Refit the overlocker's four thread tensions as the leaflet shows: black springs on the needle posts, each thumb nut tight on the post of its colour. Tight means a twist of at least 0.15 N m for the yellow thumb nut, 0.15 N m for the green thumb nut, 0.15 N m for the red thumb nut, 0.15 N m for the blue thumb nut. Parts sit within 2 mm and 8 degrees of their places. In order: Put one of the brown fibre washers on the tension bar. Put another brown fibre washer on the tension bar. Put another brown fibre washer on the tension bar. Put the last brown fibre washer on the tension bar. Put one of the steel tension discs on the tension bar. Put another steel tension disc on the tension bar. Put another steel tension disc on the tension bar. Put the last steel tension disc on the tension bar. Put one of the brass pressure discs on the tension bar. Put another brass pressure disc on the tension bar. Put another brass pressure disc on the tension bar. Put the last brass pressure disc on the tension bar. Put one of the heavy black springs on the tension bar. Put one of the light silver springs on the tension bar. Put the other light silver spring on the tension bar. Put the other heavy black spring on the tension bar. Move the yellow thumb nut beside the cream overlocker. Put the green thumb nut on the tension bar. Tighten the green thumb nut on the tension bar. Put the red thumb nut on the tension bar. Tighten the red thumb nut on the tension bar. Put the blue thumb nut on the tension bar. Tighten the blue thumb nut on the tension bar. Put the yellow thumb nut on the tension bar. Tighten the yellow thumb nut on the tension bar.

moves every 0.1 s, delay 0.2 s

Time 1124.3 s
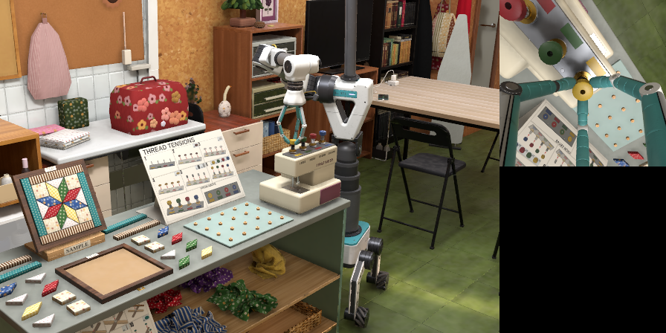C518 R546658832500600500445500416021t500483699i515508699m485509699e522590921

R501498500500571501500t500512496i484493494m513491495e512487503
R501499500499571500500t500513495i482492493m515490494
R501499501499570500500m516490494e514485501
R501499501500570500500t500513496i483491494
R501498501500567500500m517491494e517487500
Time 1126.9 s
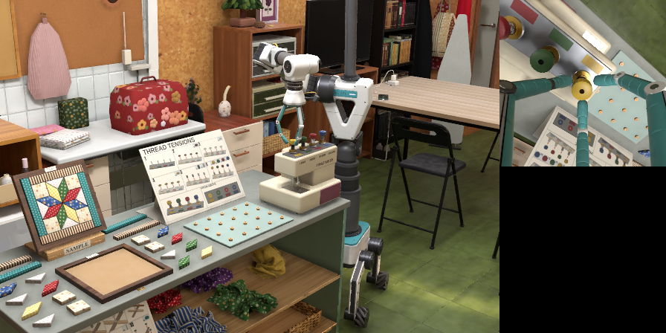C518 R546658831500600500459500409034t500477699i520512700m480511700e521591921

R502498501500429500500
R502499501500429500500e495515495
R501499500500429501500
R501499500500430501500
R502499501500430501500e497513495
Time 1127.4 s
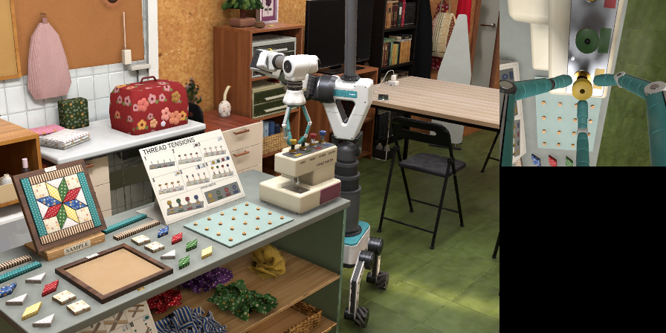C518 R546658832500600500546500411034t500477699i520512700m480511700e518596919

R502499501500430500500
R502499501500429500500
R502499501500429500500e498512496
R501499501500429501500
R501499500500430501500
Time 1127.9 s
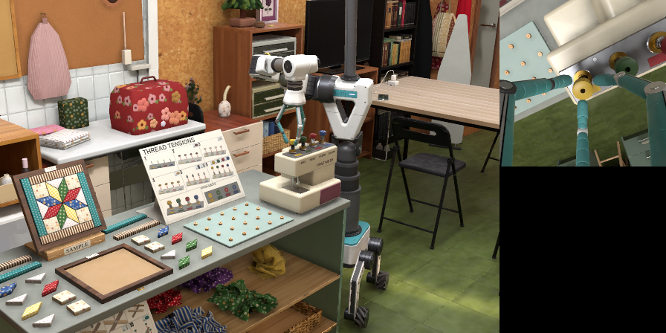C518 R546658832500600500600500501034t500477699i520512700m480511700e516602918

R502498501500430501500e499511496
R502499501500430500500
R502499501500429500500e500508496
R501499501500429500500
R501499500500429501500
